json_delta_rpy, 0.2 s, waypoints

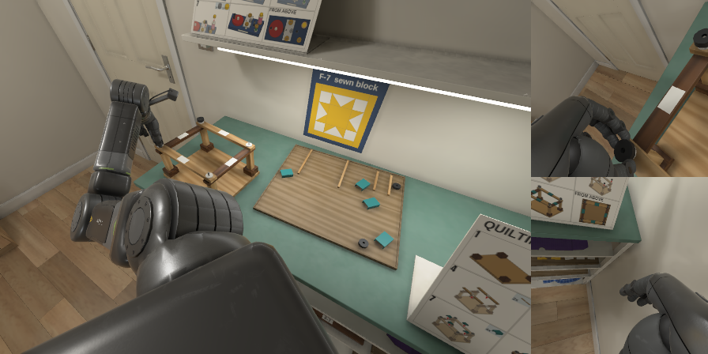R 276 -376 204, -25 4 -97, 95 -16 -26, 96, tips 15 -12 123, 21 106 124, 4 106 125, -13 107 122, -28 104 102. L -17 782 169, 1 -7 -100, 6 -100 7, 21, tips 16 -29 124, 24 -65 126, 6 -64 125, -10 -40 64, -21 -39 58. Base. Head 62 46. Camera 27 72 617, 33 61 -72, 88 -47 0

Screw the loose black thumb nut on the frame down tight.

{"right": {"position": {"x": 0.2, "y": 0.0, "z": -0.1}}, "left": {"position": {"x": -0.6, "y": 0.5, "z": 0.3}, "rotation": {"roll": 0.4, "pitch": -0.2, "yaw": -27.0}, "grip": 0.05, "thumb": {"thumb_x": 0.5, "thumb_y": -15.4, "thumb_z": -4.6}, "index": {"index_x": -1.9, "index_y": 7.9, "index_z": -3.1}, "middle": {"middle_x": 0.0, "middle_y": 6.7, "middle_z": -2.3}, "ring": {"ring_x": 0.0, "ring_y": 0.0, "ring_z": -2.9}, "little": {"little_x": 0.7, "little_y": 0.0, "little_z": -2.4}}, "base": {"forward": 0.0, "left": 0.1, "turn_left": 0.0}}
